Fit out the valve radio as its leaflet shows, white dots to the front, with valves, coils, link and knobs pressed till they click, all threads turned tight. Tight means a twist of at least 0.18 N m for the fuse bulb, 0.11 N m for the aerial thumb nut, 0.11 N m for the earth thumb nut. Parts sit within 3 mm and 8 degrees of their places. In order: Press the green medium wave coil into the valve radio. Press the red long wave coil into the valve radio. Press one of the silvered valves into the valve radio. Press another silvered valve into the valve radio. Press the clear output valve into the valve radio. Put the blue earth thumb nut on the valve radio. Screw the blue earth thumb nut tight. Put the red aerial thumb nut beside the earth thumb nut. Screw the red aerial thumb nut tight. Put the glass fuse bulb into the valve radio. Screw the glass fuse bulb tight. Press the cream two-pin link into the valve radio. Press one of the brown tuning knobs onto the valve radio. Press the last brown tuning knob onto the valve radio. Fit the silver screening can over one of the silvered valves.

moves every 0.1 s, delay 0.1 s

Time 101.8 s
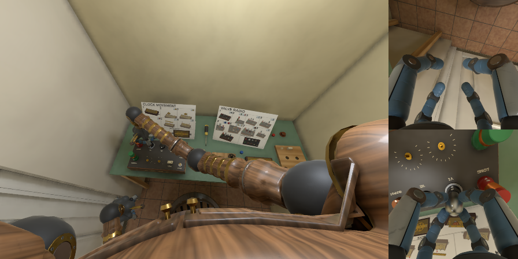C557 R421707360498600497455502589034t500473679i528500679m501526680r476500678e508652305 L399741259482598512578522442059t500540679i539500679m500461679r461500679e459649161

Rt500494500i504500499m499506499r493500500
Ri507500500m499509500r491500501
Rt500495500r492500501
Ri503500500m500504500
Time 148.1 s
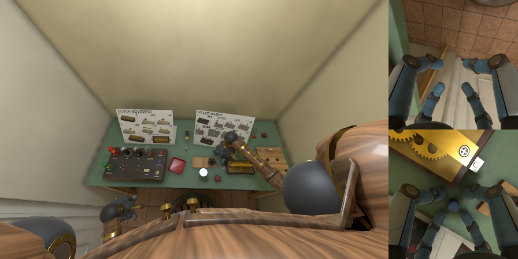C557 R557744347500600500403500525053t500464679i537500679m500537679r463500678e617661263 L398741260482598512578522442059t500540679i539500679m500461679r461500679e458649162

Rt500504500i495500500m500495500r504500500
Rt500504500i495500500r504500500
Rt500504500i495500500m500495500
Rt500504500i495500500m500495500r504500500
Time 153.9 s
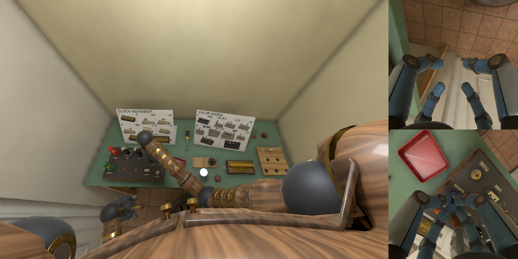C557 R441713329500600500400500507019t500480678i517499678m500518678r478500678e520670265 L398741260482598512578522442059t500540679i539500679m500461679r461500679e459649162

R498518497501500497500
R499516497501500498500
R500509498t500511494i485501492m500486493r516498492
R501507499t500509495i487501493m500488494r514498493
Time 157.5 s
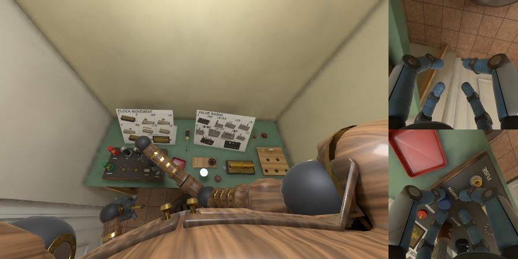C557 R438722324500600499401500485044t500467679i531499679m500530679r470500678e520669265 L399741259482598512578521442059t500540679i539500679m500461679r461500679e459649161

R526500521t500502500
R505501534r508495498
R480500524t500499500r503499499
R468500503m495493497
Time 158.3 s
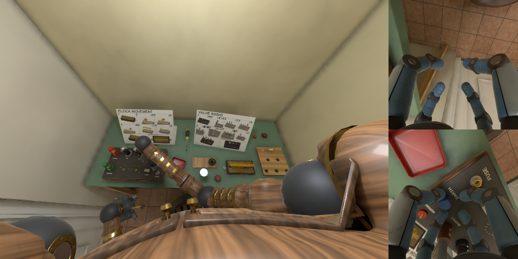C557 R438722324500600499401500485043t500467680i530499679m500530679r470500679e520669265 L399741259482598512578521442059t500540679i539500679m500461679r461500679e459649161

R526500521t500502499e507503502
R505501534r508495498
R480500523t500499500r503499499
R468500503m495493498r501499500
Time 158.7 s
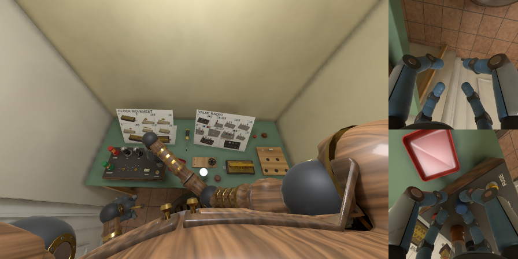C557 R443722333500600499401500485044t500470678i531500679m502534680r470500679e523671266 L398740260482598512578522442059t500540679i539500679m500461679r461500679e458649162

R477498478i497504499m499498499
R499498465i492505497r499500500
R523498474t500504499i497501499
R535499496t500507498i499500500
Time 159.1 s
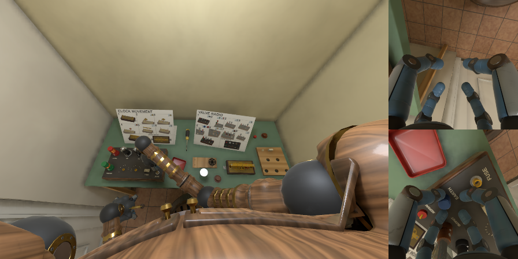C557 R439722324500600500401500485043t500467679i530500679m500530679r470500679e520669265 L399741259482598512578521442059t500540679i539500679m500461679r461500679e459649161

R526500521t500502499r503496499
R504500533t500501500r508495497e482493508
R480500524t500499500r503499499
R467500503m495492498r501500500
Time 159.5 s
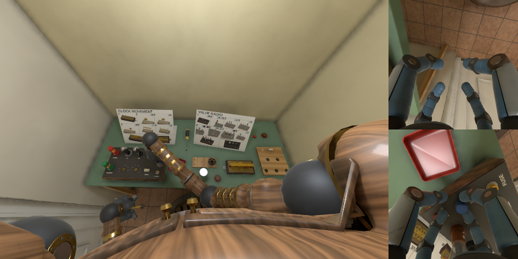C557 R443722333500600499401500485044t500470678i530500679m502534680r470500678e523671266 L398740260482598512578522442059t500540679i539500679m500461679r461500679e458649162

R477498478m499498499
R498498465i492505497
R523499474i498501499
R536499496t500507498m500500501
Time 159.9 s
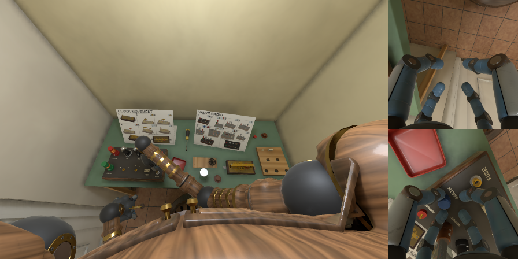C557 R438722324500600500401500485043t500467679i530500679m500530678r470500679e520669265 L399741259482598512578521442059t500540679i539500679m500461679r461500679e459649161

R526500521t500502500
R505501533r508495497e482493508
R480500524r502498499
R467500503m495493497
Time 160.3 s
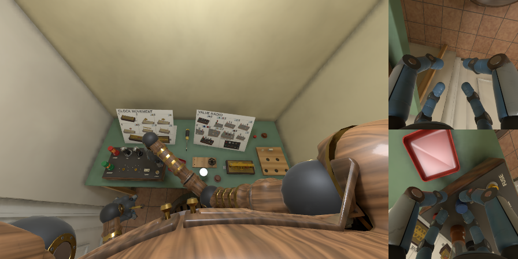C557 R443722333500600499401500485044t500470679i530500679m502534681r470501679e523671266 L398741260482598512578522442059t500540679i539500679m500461679r461500679e458649162

R477498478r500499500
R499498465i492505497m500500499
R523498473i497501499
R535498495t500506497i499500500
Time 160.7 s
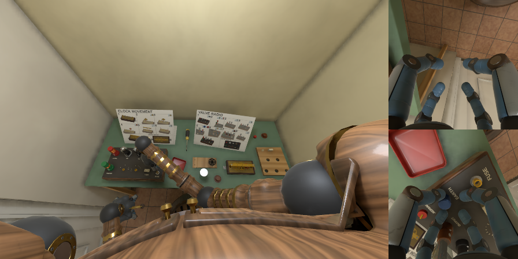C557 R439722324500600500401500485043t500467680i530500679m500530678r470500679e520669264 L399741259482598512578521442059t500540679i539500679m500461679r461500679e459649161

R526501521t500501499
R505501534r509495497
R480500524r503499499e467488507
R467500503m495492498r501500500
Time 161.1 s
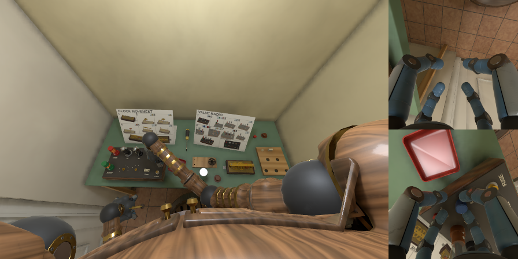C557 R444722333500600499401500485045t500470678i530499679m502534680r470500679e523671267 L398741260482598512578522442059t500540679i539500679m500461679r461500679e458649162

R476498478m499497499r499500500
R498497465m500499500
R523498474i498502499
R535499496t500507498
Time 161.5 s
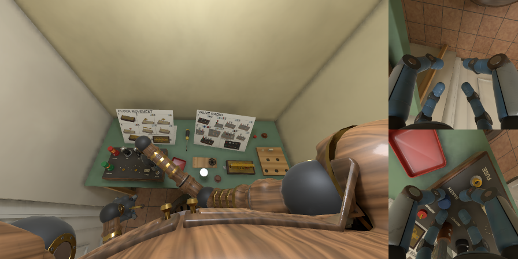C557 R438722324500600500401500485043t500467679i530500679m500530678r470500679e520669264 L399741259482598512578521442059t500540679i539500679m500461679r461500679e459649161

R526501520t500502500
R508501534t500500501r508495498
R499500527t500499500r503498499
R501500512m495492497r501499500
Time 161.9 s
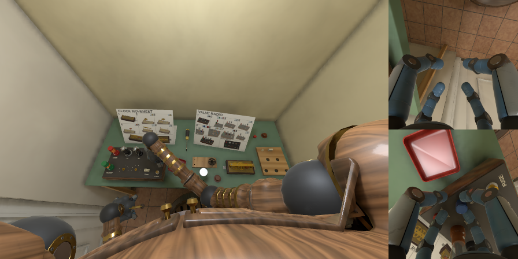C557 R445722333500600499401500485046t500470679i530500679m503536681r469501679e523671266 L398740260482598512578522442059t500540679i539500679m500461679r461500679e459649162

R502499501501500500500m498496499
Ri499500500m499499500
hold
hold
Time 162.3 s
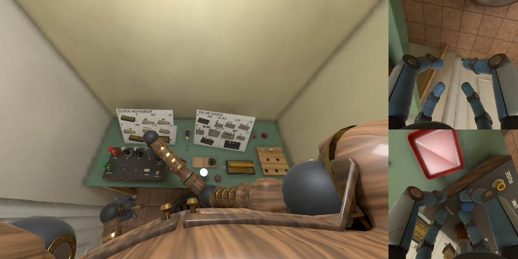C557 R445722334500600500401500485041t500470679i530500679m500530679r470500679e522670267 L398740260482598512578522442059t500540679i539500679m500461679r461500679e459649162

hold
R500500500
hold
R501499499
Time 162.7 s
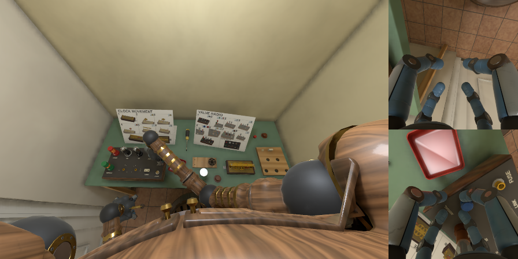C557 R445722334500600500401500485041t500470679i530500679m500530679r470500679e522670267 L398741260482598512578522442059t500540679i539500679m500461679r461500679e459649162

hold
hold
R482499496e483493498
R466499491
R474498476i499504500
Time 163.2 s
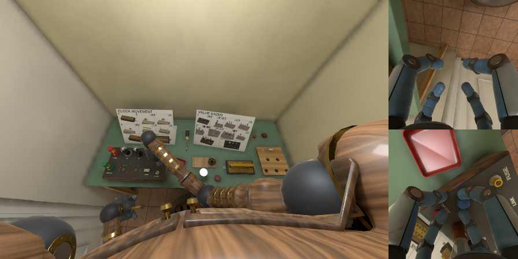C557 R440723333500600499401500485041t500470679i534491680m500530679r470500679e519669267 L398741260482598512578522442059t500540679i539500679m500461679r461500679e458649162

R496498466i493508498
R522499475i498502499
R535499496t500507498
R526500520
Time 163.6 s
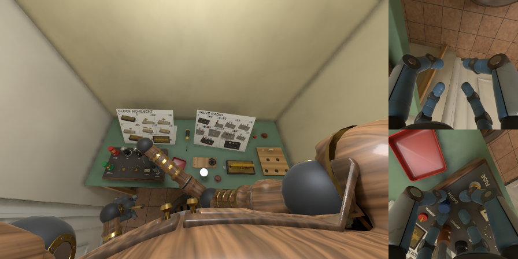C557 R442722324500600501401500485041t500469679i530500679m500530679r464506681e523671264 L399741260482598512578522442059t500540679i539500679m500461679r461500679e459649162

R505500533t500501500r508495497
R480500524r503499499e466487508
R467500504t500499500m495493497r501500500
R476498478m499498499
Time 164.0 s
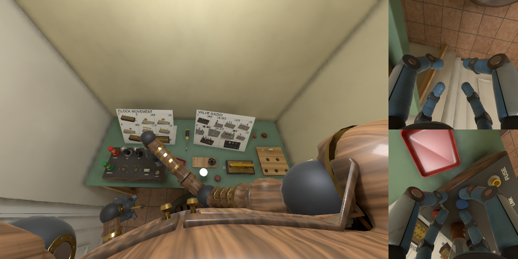C557 R440723333500600499401500485041t500470679i536493680m500531679r470500678e519669266 L398741259482598512578522442059t500540679i539500679m500461679r461500679e458649161

R498498465i492505498
R522499473i498501499
R535498496t500507498
R526500521t500502499
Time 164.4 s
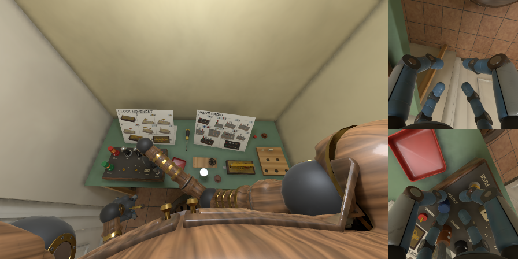C557 R442722324500600501401500485041t500469679i530500679m499530679r464507681e523671263 L399741260482598512578522442059t500540679i539500679m500461679r461500679e459649162

R507501533r509495497
R491500516t500499500r503498499
R486500492500498500500m495493498r500499500e490497496
R490500486503481503500m499497499e506503493
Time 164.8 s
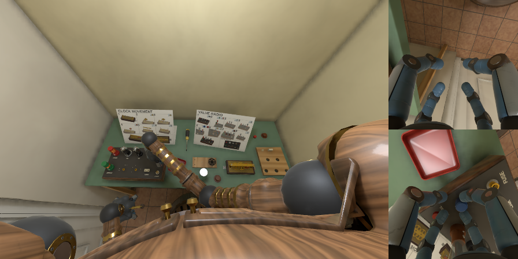C557 R443723331500600499401500484042t500470678i530500678m500531679r470500679e522670266 L398741259482598512578522442059t500540679i539500679m500461679r461500679e459649161

R499500493505467506500m500499500
R504500498503475505500
hold
hold
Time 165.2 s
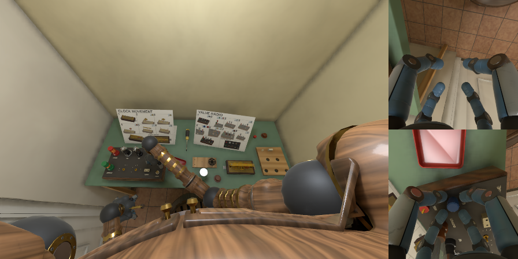C557 R441723329494600503412496452041t500469679i530500678m500530679r470500679e526672265 L398741260482598512578522442059t500540679i539500679m500461679r461500679e459649162

hold
hold
hold
Rt500504500i496500500m500495500r505500500
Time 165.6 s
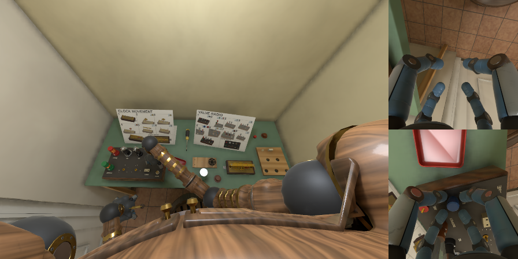C557 R441723328494600502412496453041t500469679i530500678m500530679r470500679e527672265 L398741260482598512578522442059t500540679i539500679m500461679r461500679e459649162

hold
Rt500504501m500495500r506500500
Rt500504500i496500500m500494499r506500499
Rt500505500i496500500m500494500r506500500
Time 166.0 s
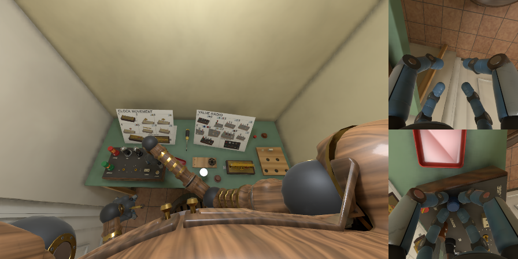C557 R441723329494600502412496453032t500474679i527500678m500525679r475500679e527672265 L398741260482598512578522442059t500540679i539500679m500461679r461500679e459649162

Rt500506500i496500501m500495500r505500500
Rt500505500i495500500m500495500r505500500
Rt500505500i495500500m500494500r506500500
Rt500500499i494500499m500499499r501500499
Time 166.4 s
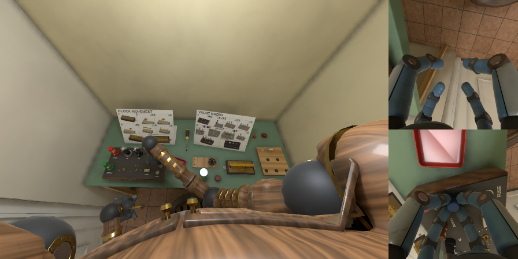C557 R441723329494600502412496453021t500479679i522500679m500520680r480500680e527672265 L398741260482598512578522442059t500540679i539500679m500461679r461500679e459649162

Rt500504498i495500498m500494497r506500497
Rt500512493i485500491m500483490r517500490
Rt500516492i480500488m500477487r523500487
R501499499500509500500
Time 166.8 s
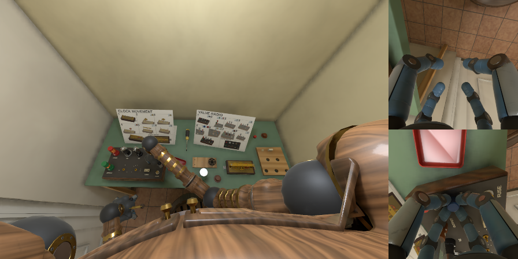C557 R441723329494600502412496453018t500481679i519500679m500519679r481500679e527672265 L398741260482598512578522442059t500540679i539500679m500461679r461500679e459649162

R501498499500526500500m500479488
R501498498500535500500
R500498498501534500500r521497488
R500498498501529500500t500516491i478502487m497476486r523497486
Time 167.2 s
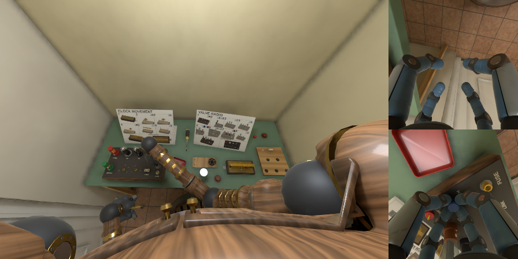C557 R441723329495600505401496489018t500481679i520499678m502518679r482502679e526672264 L398741259482598512578522442059t500540679i539500679m500461679r461500679e459649161

R501498498500523500500t500518489i475503484m496474483r526496483
R501499498500517500500t500520488i472505482m495471481r528495482e495499496
R500499498500514500500i472507482m493471481r527493482
R500498498500512501500m491471481r527492482
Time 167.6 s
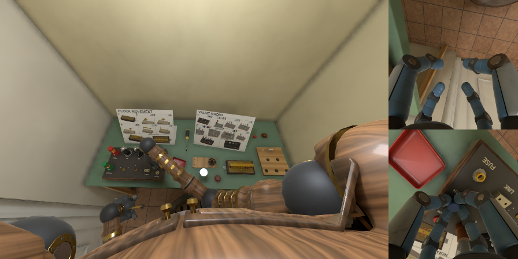C557 R441723328498600506402496520018t500481679i519496678m505518679r483504678e525671262 L398741259482598512578522442059t500540679i539500679m500461679r461500679e459649161

R500498499500510501500i473509483m490472482r527490482
R501498499500508500500i474511483r528488482
R501498499500507500500i474512483m489472482r528487481
R501498499500505500500
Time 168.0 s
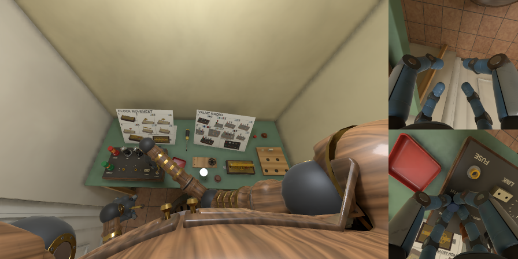C557 R441723328498600506406496533017t500481679i518495678m505518678r482506679e524671262 L398741260482598512578522442059t500540679i539500679m500461679r461500679e459649162

Ri474513483m488472482r528485481
Rt501520488i474514483m487472482r529484481
Rt501520488i474515483r529483481
Rt501520488i475512484m486473482r529482480
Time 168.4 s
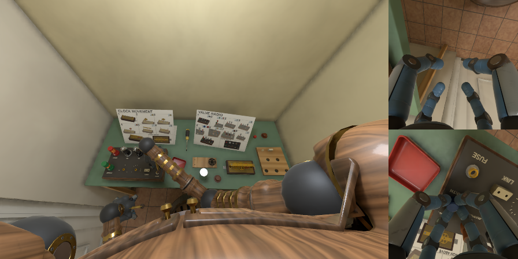C557 R441723328498600506407496536017t500480679i518502678m504517678r482505679e524671262 L398741260482598512578522442059t500540679i539500679m500461679r461500679e459649161

Rt500511494i488501493m496486492r516493491
Rt500501500i501496500m501500500r500501500
Rt500499500i502496500m500501500r499501500
Ri502496500m499502500r499500500
Rt500499499i502497499m499502499r498499499
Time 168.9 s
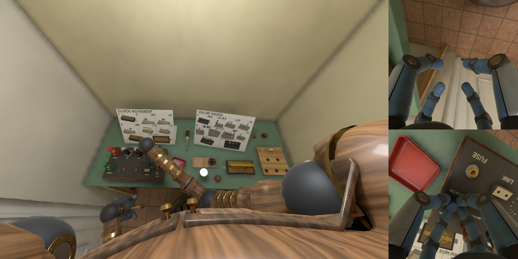C557 R441723328498600506407496536020t500479680i520502678m506519679r481506679e524671262 L399741260482598512578522442059t500540679i539500679m500461679r461500679e459649161

Rt500498499i502498500m499502499r498499499
Rt500491499i509499500m497510500r490496499
Rt500492500i509500501m496510501r489495500
Rt500495500i507500501m497508501r492496500
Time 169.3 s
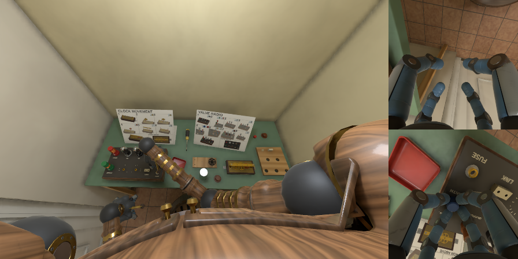C557 R441723328498600506407496536027t500475679i523499678m504522678r477505678e524671262 L398741260482598512578522442059t500540679i539500679m500461679r461500679e459649162

Rm498503501r497497501
R501496499
R501488499i500501500m499500500r501499500
R508484500501500501500
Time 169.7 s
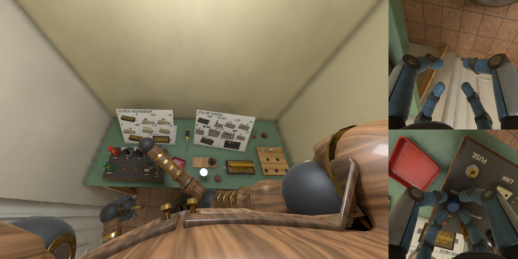C557 R441722328498600506407496536040t500470679i529499679m501530679r469500679e523671262 L398741260482598512578522442059t500540679i539500679m500461679r461500679e459649162

R522484500
R537487500501500503500
R548489501503501506500
R554491501504501507500
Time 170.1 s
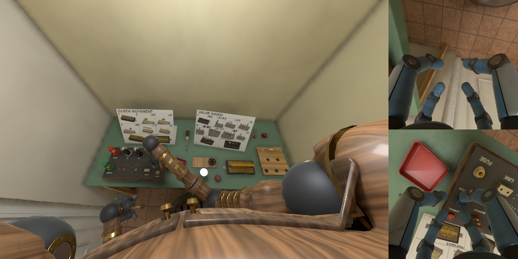C557 R450716329496600508407493536040t500470679i529500679m500530679r470500679e532674262 L399741260482598512578522442059t500540679i539500679m500461679r461500679e459649162

R553493501504500508500
R550494501505500508500
R551495501506501506500
R554495502506501505500
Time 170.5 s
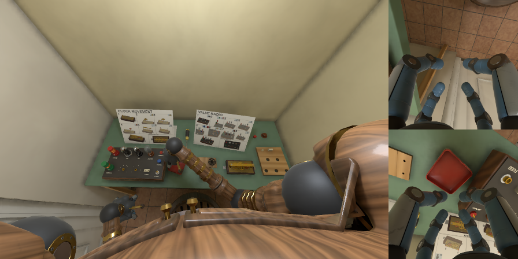C557 R471712330484598515409480536040t500470679i529500679m500530679r470500679e563677263 L398740260482598512578522442059t500540679i539500679m500461679r461500679e458649162

R556495504505501503500
R558495507504501501500
R558495508503501498500
R558495509502502496500e543484492
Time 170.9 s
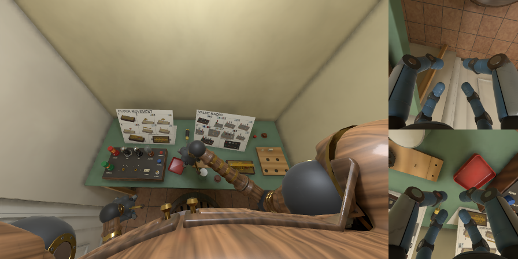C557 R495710332480595524411472536040t500470679i529500679m500530679r470500679e592672261 L398740260482598512578522442059t500540679i539500679m500461679r461500679e458649162

R558495510501502495500e540483493
R557496512501502495500e536483491
R557496512502502495500e533484489
R557495512502502494500e531483488
